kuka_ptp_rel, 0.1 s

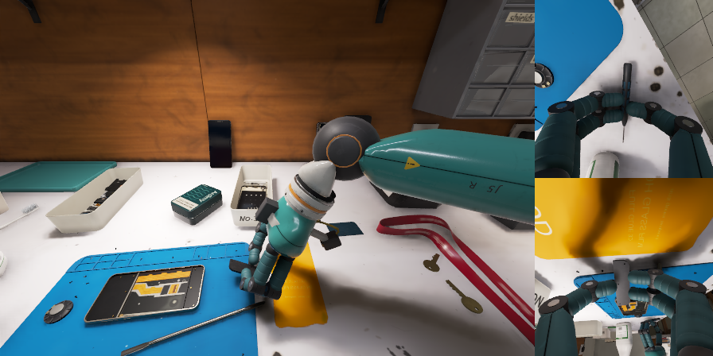R joints 54 33 -56 97 -112 67 60, 405 24 765, -4 49 -87, -100 -4 2, 12, tips 0 -17 129, 12 13 130, -12 13 131. L joints 55 91 -83 124 -113 52 -166, 298 374 756, 2 -1 -100, -76 65 -2, 2, tips 0 12 130, 12 -8 131, -12 -8 131. Torso joints 470. Base. Head -1 29. Camera 199 -1 1048, 88 -1 -48, -1 -100 0

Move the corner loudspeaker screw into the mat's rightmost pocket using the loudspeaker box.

R: PTP_REL {A1 -0.13, A2 0.29, A3 0.09, A4 0.18, A5 0.12, A6 -0.02, A7 -0.15}
R: GRIP(0.0)
L: GRIP(0.1)
